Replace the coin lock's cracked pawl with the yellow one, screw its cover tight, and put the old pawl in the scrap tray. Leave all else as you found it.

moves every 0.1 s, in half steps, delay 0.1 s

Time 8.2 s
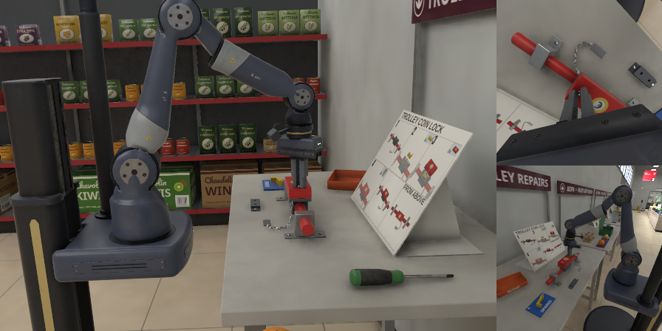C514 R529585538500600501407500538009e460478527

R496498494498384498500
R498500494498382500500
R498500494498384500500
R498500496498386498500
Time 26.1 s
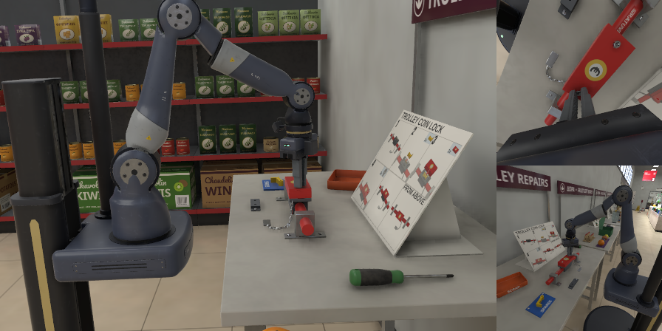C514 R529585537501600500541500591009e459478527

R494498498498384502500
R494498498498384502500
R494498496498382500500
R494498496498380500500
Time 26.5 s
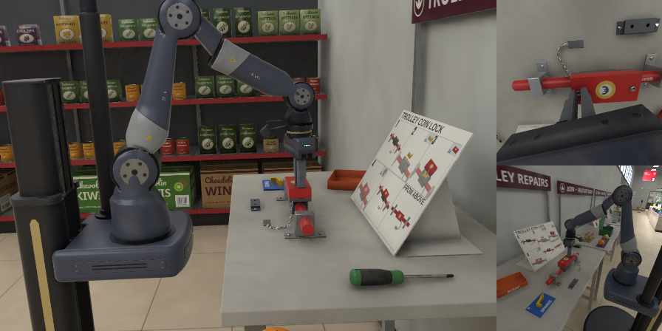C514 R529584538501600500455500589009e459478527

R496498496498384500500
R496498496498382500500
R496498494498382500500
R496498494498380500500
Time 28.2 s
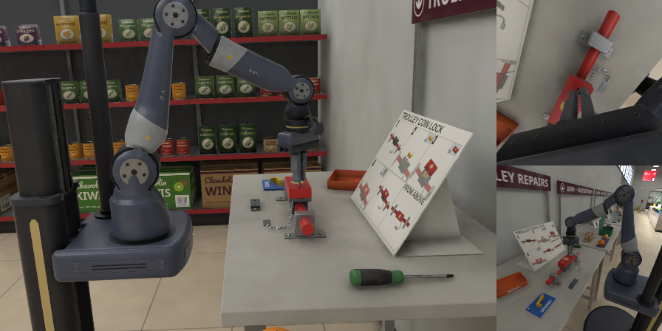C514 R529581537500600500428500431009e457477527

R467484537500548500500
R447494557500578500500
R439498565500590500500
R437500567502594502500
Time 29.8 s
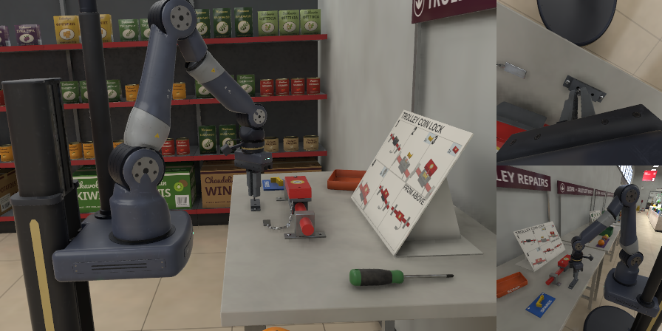C514 R500602571500600500430500572009e454478541

hold
hold
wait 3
R500502498
R502506498
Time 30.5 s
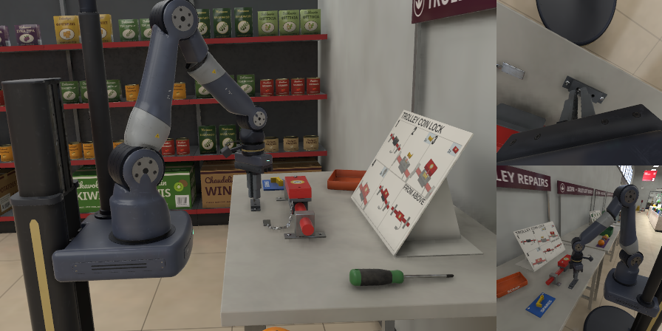C514 R500602571500600500430500571009e454478541

R502510496
R502510496
R500510498
R500510498
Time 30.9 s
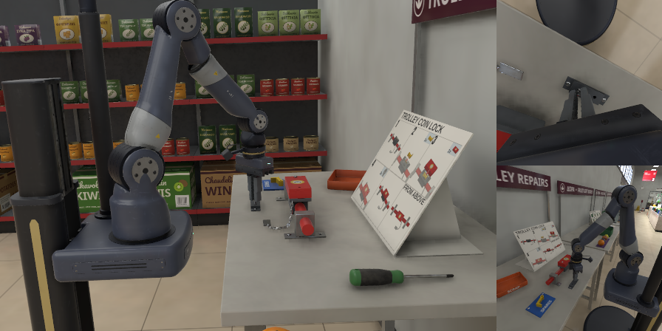C514 R500604571500600500430500571009e456479542

R500510498
R500510498
R498510500
R500500498
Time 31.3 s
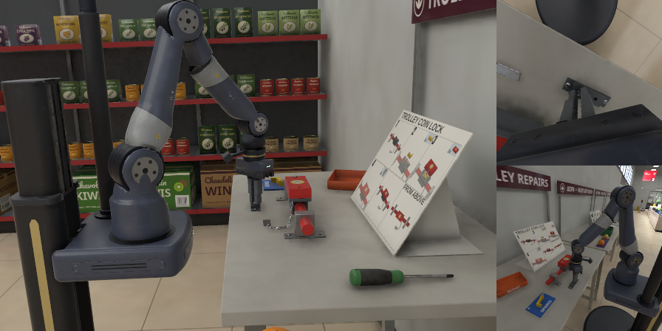C514 R500605571500600500430500571009e457479542

hold
hold
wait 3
R498500500500500500510
hold
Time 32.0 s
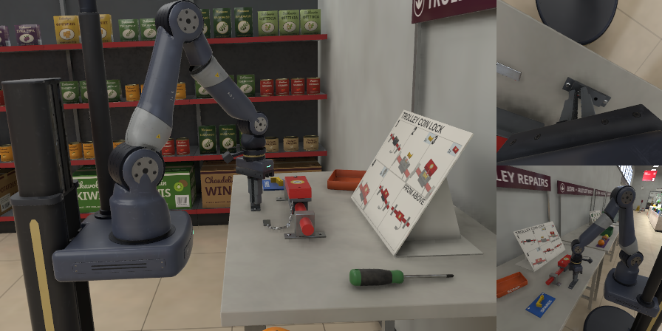C514 R500605571500600500430500571013e457479542

hold
R500498498
R500488498
R500468498
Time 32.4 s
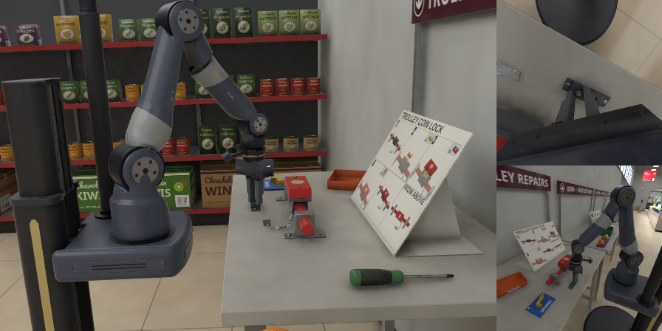C514 R500605571500600500430500571019e457479542

R498442498
R498418498
R502408498500512500500
R510410496500534500500
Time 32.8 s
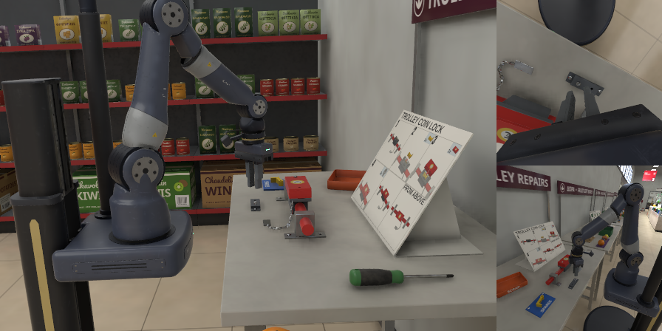C514 R500588571500600500432500574019e446475535

R520432494500558500500
R528468491500580502500
R534490489500596502500
R534500489500596500500
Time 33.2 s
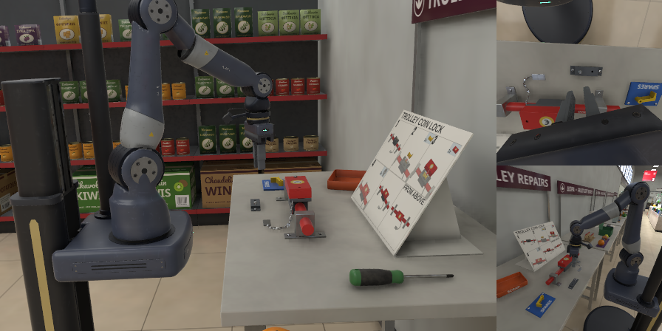C514 R506579569500600500483500599019e445474533

R534500489500598500500
R534498489500598500500
R534500489500598500500
R532500489500598500500
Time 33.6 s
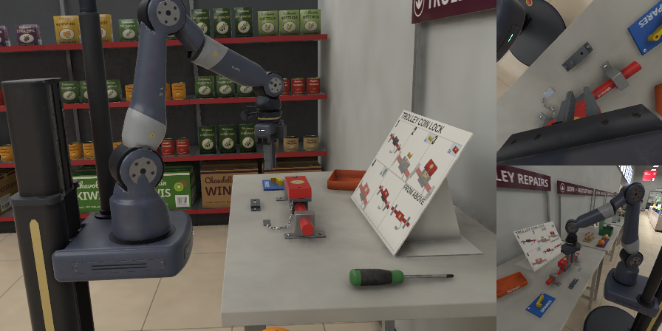C514 R514579567500600500555500583019e450475534

R532498489500598500500
R532500489500598500500
R534500489502598500500
R534500489502598500500
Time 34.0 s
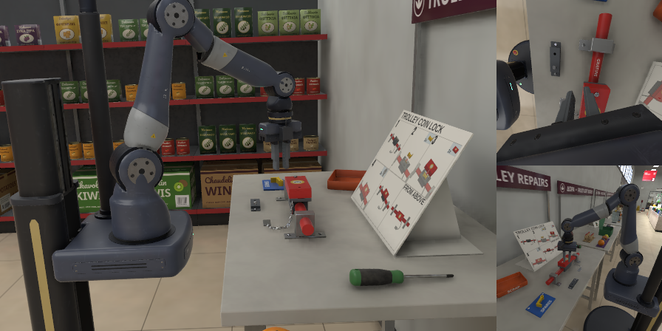C514 R521579565500600500597500523019e455477535

R532498489500596500500
R532498489500596500500
R526504491500578500500
R514514496500544500500
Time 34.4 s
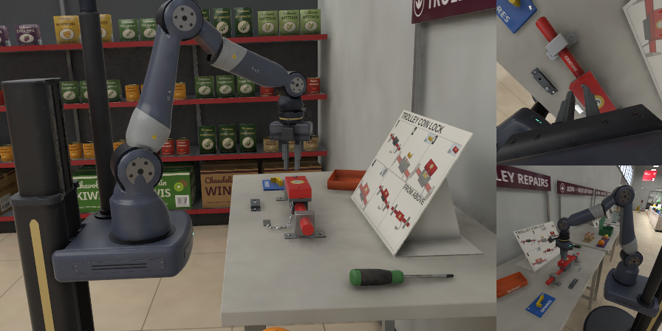C514 R528580563500600500590500457019e459478535

R504516496500518500500
R500508498
hold
R500500498500500498500
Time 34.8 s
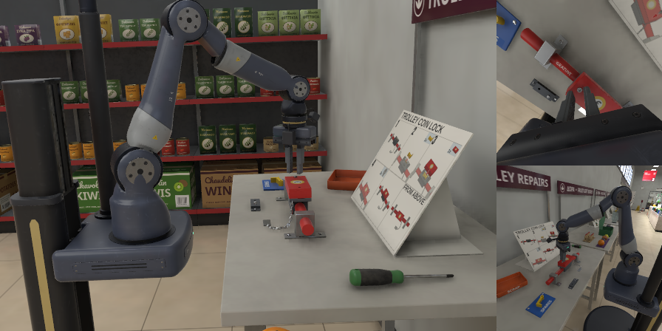C514 R529582562500600500586500450019e461479536

hold
R498498498500500500500
hold
hold
R500510500
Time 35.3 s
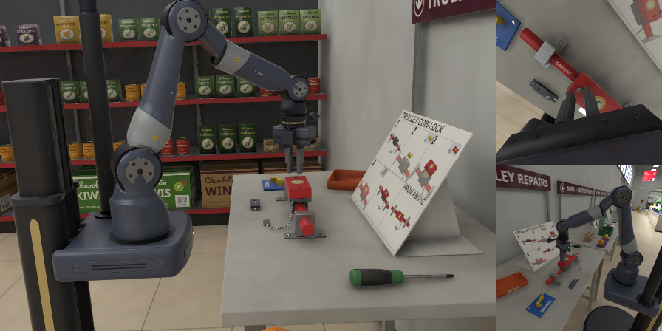C514 R529582562500600500586500450019e461479536

R502520500
R500516500
hold
hold
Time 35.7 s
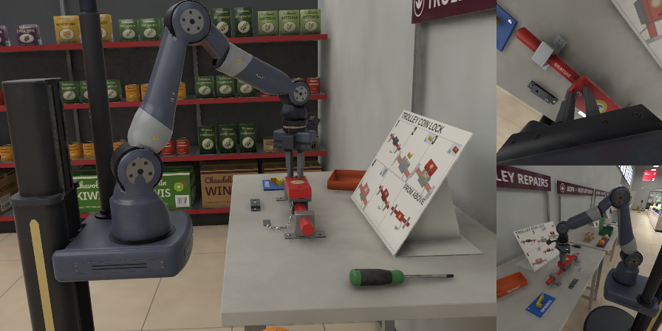C514 R529585563500600500586500450019e462480536

R500498498
R500498498500500500480
hold
hold
hold
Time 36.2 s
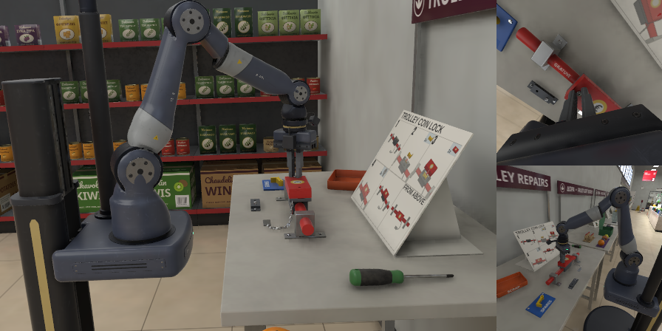C514 R529585562500600500586500450010e462480536

R498500498500492500500
R498498498500450500500
R498498498500406500500
R500498500500386498500
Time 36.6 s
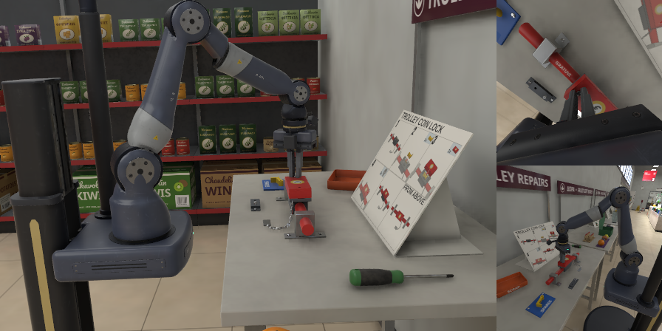C514 R529585562500600500596500473009e462480536

R498498500500382498500
R498498500500380500500
R498498500500384500500
R498498500500384500500
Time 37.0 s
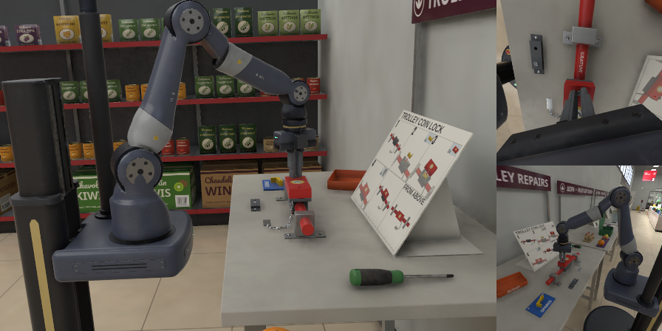C514 R529585562500600500581500559009e462480536

R498498498500384500500
R498498498500382500500
R498498498500382500500
R496498498500380500500
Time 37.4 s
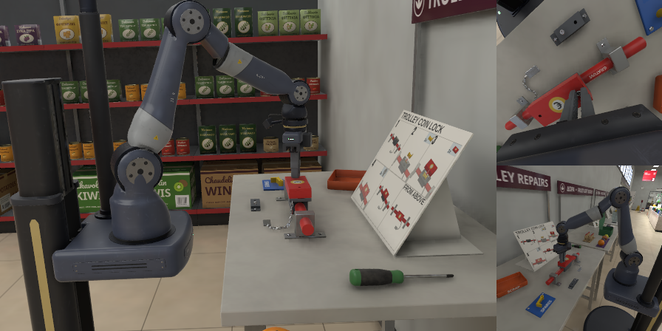C514 R529585563500600500505500600009e462480536

R496498498500384500500
R496498498500380498500
R498498498500384498500
R498498496498382500500
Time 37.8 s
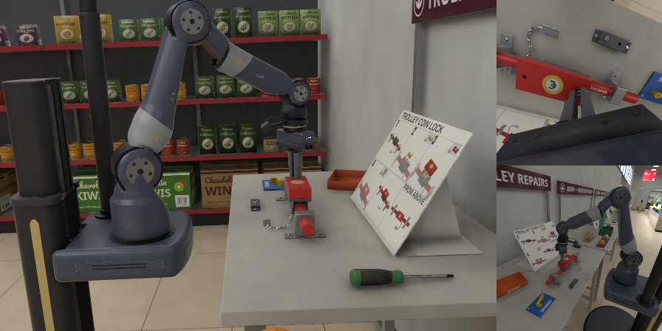C514 R529585563501600501425500566009e462480536

R498498496498384500500
R498498496498384498500
R498498496500382498500
R498498496500382498500
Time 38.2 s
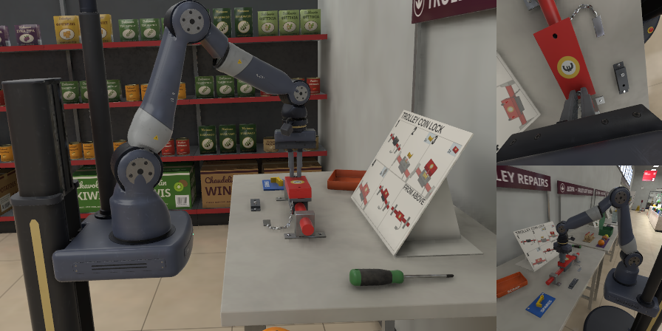C514 R529585563500600500402500482009e462480536

R498498496498384498500
R500498496498382498500
R500498496500392500500
R500498498500432500500
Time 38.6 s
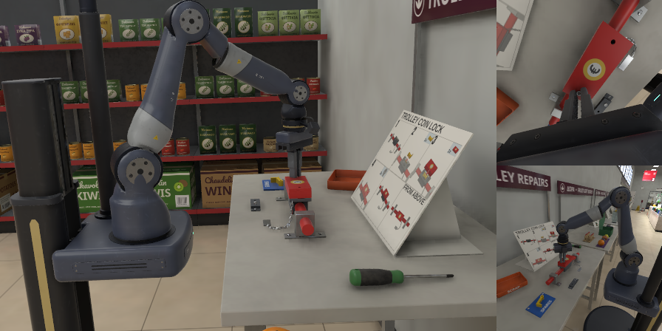C514 R529585563500600500451500413009e462480536

hold
R500498498500496498500
hold
hold
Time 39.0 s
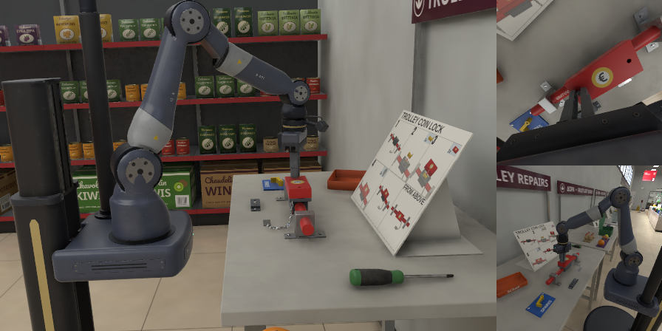C514 R529585563500600500470500405009e462480536

R500498498500550500510
R500498498500600500508
R498500498500614502500
R498500498500618502500
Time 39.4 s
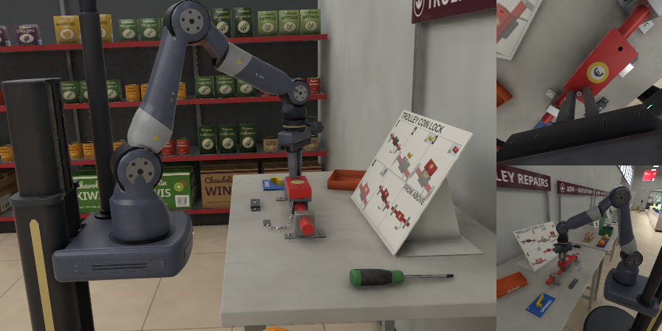C514 R529585562500600500429500429017e462480536

R500500498500618500500
R498498498500616500500
R498498498500616500500
R498500498502620500500
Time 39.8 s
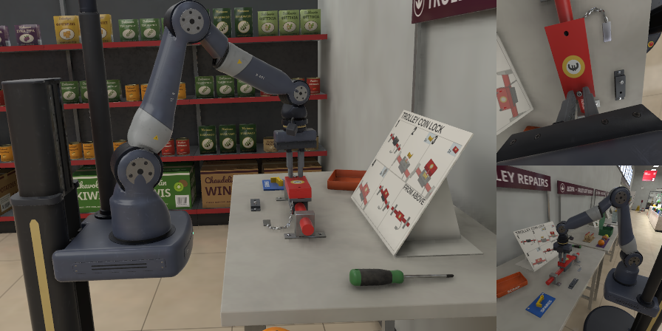C514 R529585562500600500401500512017e462480536

R500500500502616500500
R500498500500616502500
R500498498500618502500
R498500498500616500500
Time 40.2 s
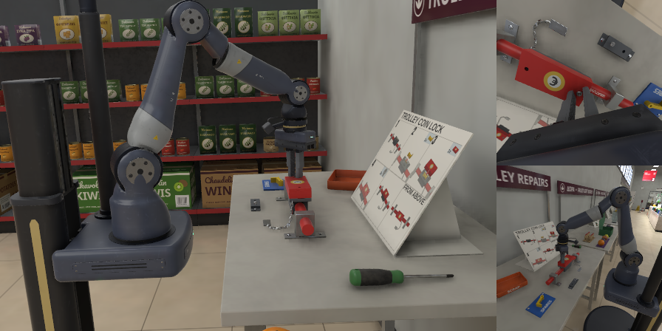C514 R529585563500600500447500585017e462480536

R498500498500618500500
R498498498502618500500
R500498498502618500500
R500498498500616500500
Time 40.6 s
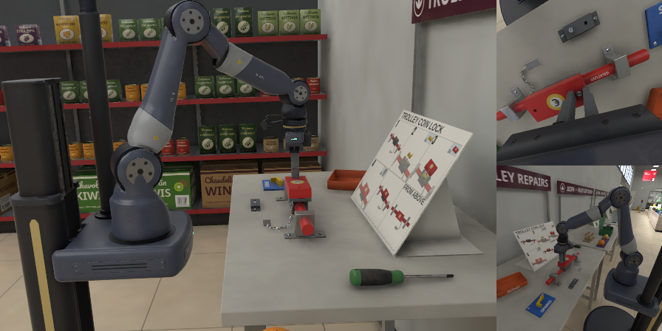C514 R529585562500600500534500594017e462480536

R498500500500616502500
R498500500502620500500
R500498498500618500500
R498498498500616500500
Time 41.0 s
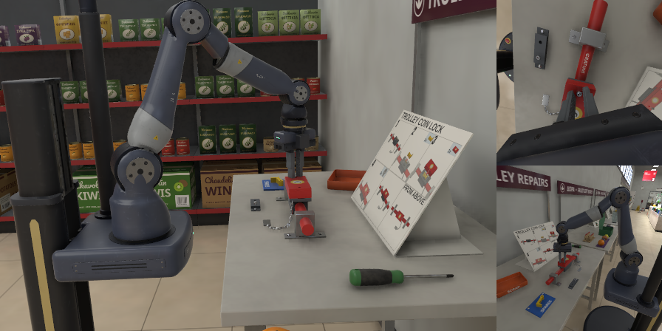C514 R529585563500600500595500532017e462480536

R498500498500616500500
R498498498502608500500
R500498498502570500500
R500500498500522500500
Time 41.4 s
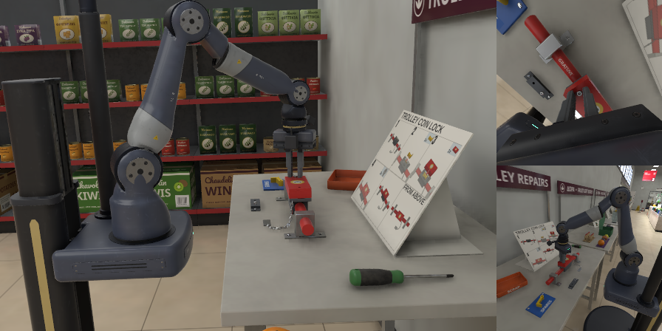C514 R529585562500600500588500453017e462480536

hold
hold
R498498498500498500483
hold
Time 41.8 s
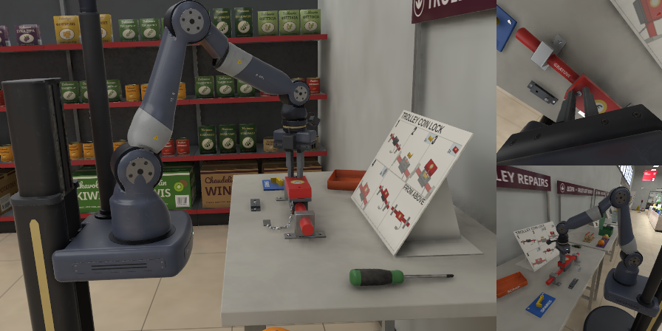C514 R529585562500600500586500449017e462480536

hold
hold
R500498500500492500500
R500498500500452500500
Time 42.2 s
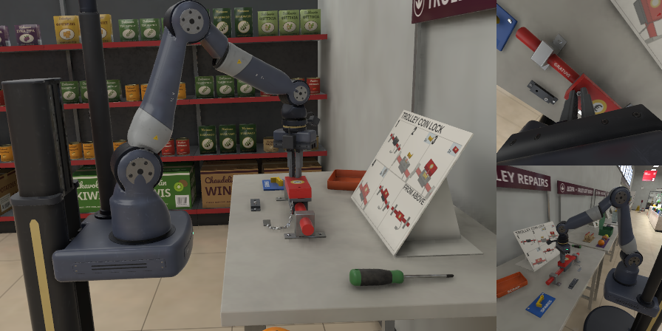C514 R529585562500600500587500450009e462480536

R500498500500406500500
R498498500500386500500
R498498500500384498500
R498498498502384500500
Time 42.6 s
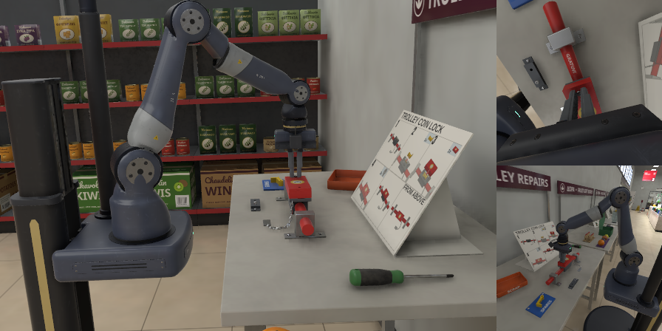C514 R529585562500600499596500527009e462480536

R498498498500380500500
R498498498500382500500
R498498498500382500500
R498498498500382500500
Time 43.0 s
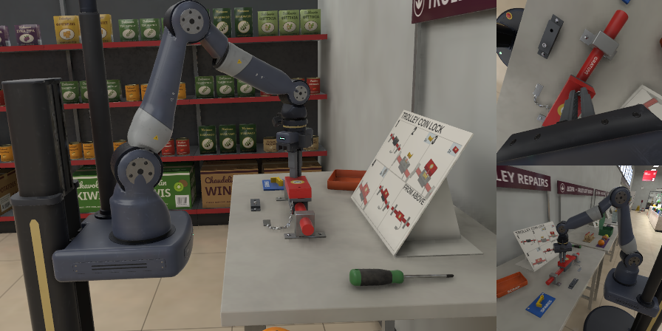C514 R529585562500600500548500588009e462480536

R498498498500382500500
R498498498500384498500
R498498498500384498500
R498498498498380500500
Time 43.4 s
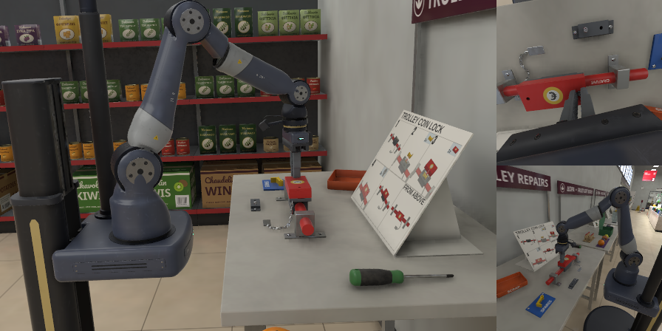C514 R529585563500600501451500587009e462480536

R498498498498382500500
R498498498500384498500
R498498498500384498500
R498498496500380498500
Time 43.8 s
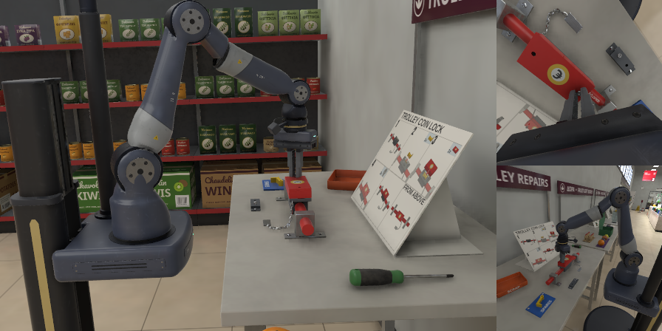C514 R529585563500600500404500527009e462480536

R498498496498384498500
R498498496498382498500
R498498498498382500500
R498498498500380500500
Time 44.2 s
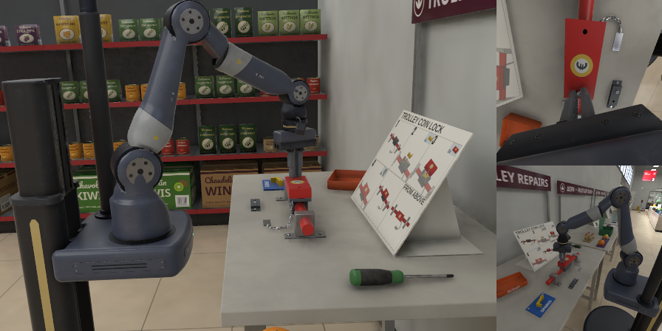C514 R529585563500600500419500442009e462480536

R498498498500392500500
R498498498500434500500
hold
hold
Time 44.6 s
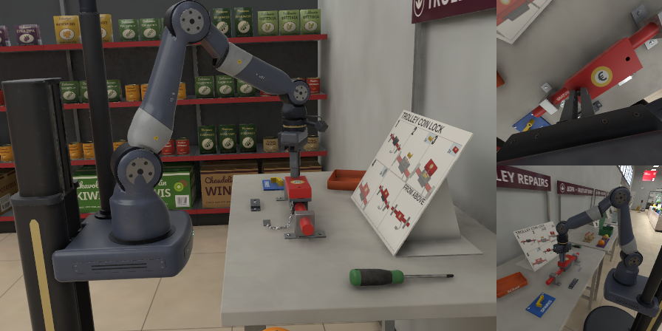C514 R529585563500600500469500405009e462480536

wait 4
R498498496
hold
hold
R498498498500548500510
R498498498500598500508
R498498496500616500500
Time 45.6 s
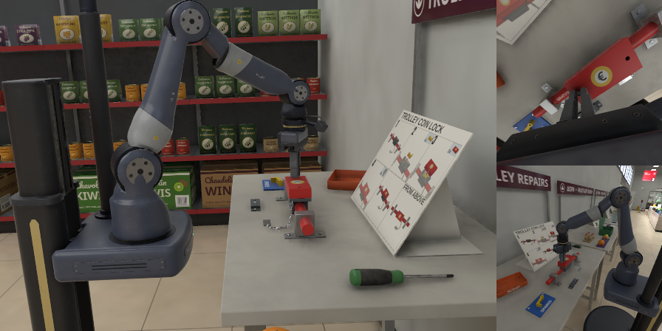C514 R529585563500600500446500416014e462480536

R498498498500618500500
R500498498500618500500
R500500500502618500500
R500500498502618502500
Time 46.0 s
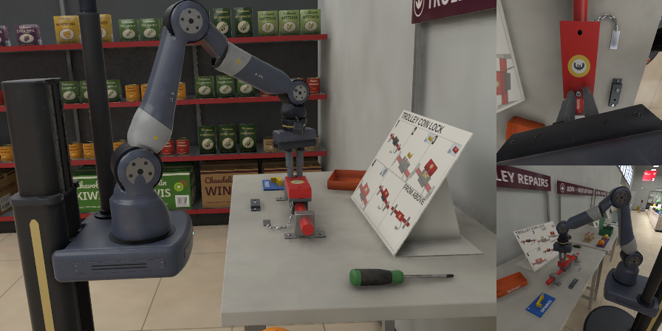C514 R529584562500600500401500490017e462480536

R498498498500616502500
R498498498500616500500
R498498500500618500500
R500500498500618500500
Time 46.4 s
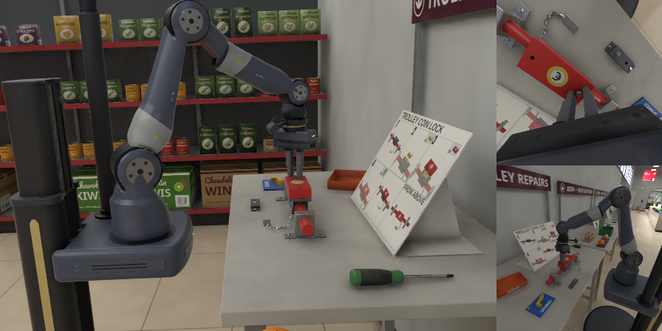C514 R529584562500600500438500578017e462480536

R500500498502618500500
R498500498502618500500
R498498498500618502500
R500498500500618502500
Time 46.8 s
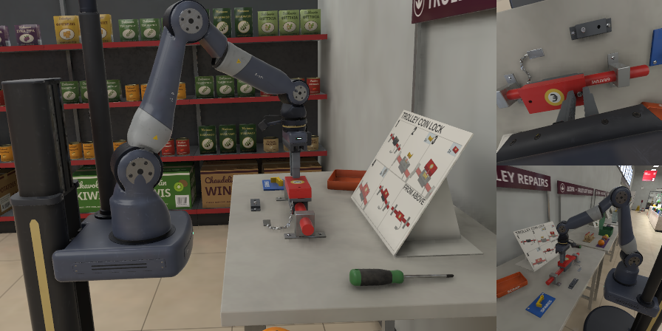C514 R529585562500600500511500599017e462480536

R500498500502618500500
R498500498502616500500
R498500498500616500500
R500498498500616500500
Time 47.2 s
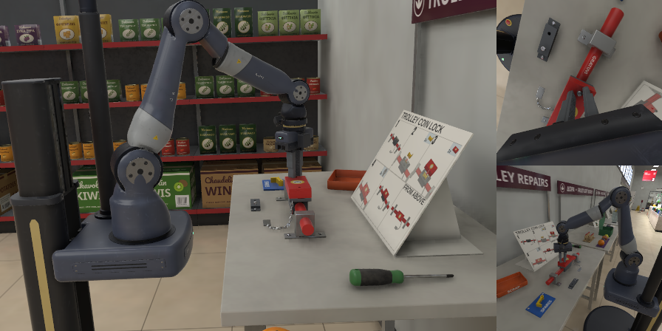C514 R529585562500600500585500553017e462480536

R500498498500618500500
R498498498500620500500
R498500500502608500500
R498500498502568500500
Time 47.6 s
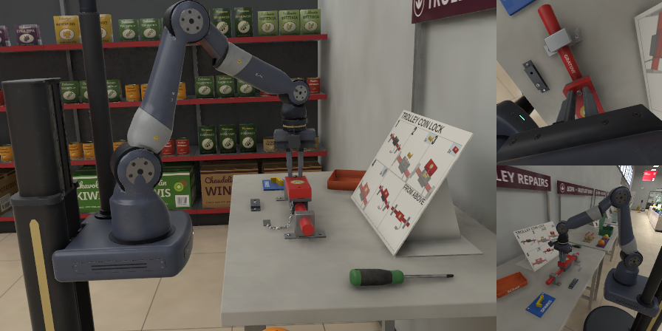C514 R529584562500600500594500467017e462480536

hold
R500498498
R500498500500500500500
hold
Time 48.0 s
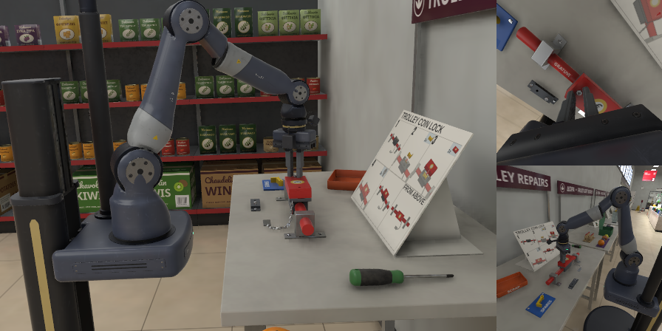C514 R529584562500600500586500449017e462480536

hold
R498498498500500500483
hold
hold
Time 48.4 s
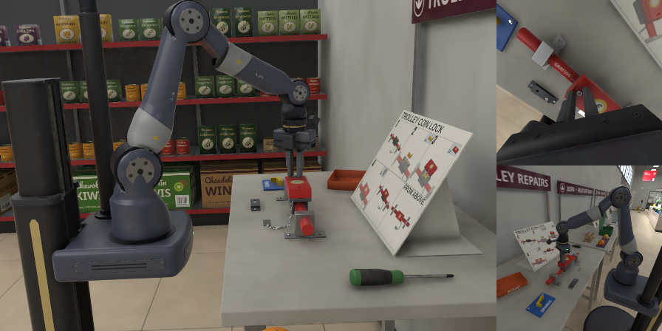C514 R529584562500600500586500449010e462480536

hold
R498500498500490500500
R498500498500450500500
R498500498500408500500
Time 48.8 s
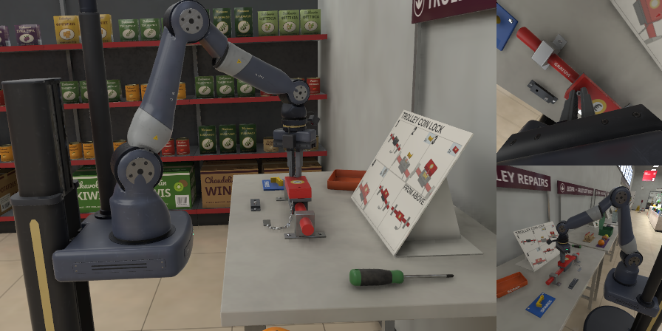C514 R529584562500600500590500456009e462480536

R498500500500386500500
R498500500500380500500
R496500500500384500500
R496500500500384500500
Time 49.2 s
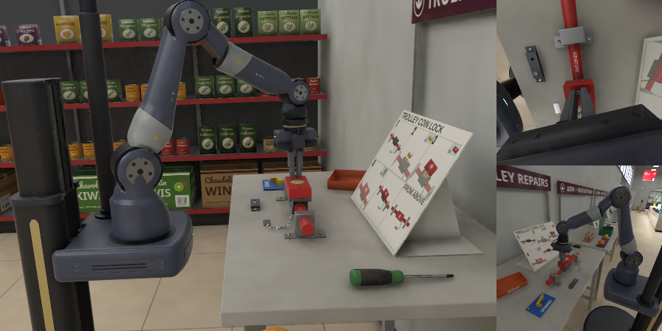C514 R529584562500600500592500539009e462480536

R496500498500384500500
R496500498500380500500
R496500498500384500500
R494500498500382500500
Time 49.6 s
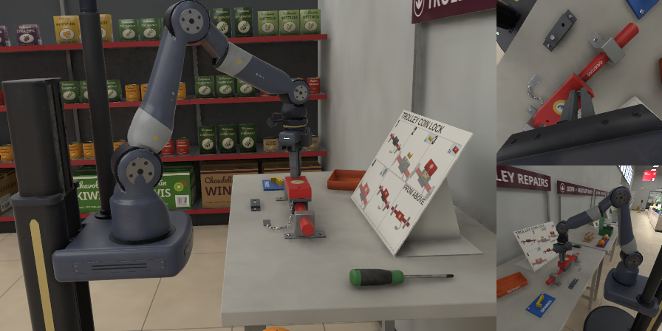C514 R529584562500600500527500596009e462480536

R494500498498384500500
R496500498498384500500
R496500496498382500500
R496500496498380500500
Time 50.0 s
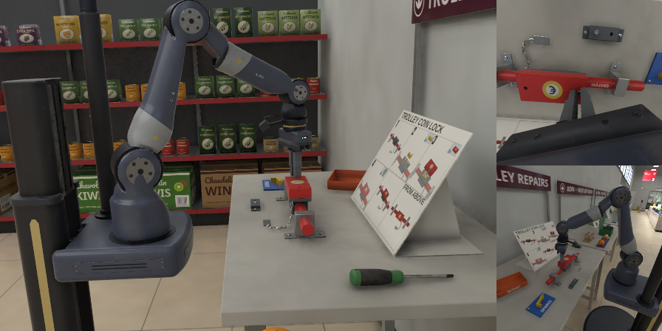C514 R529584563501600500442500581009e462480536

R496500496498382500500
R496500496498384500500
R496500496498382500500
R496500496498384500500
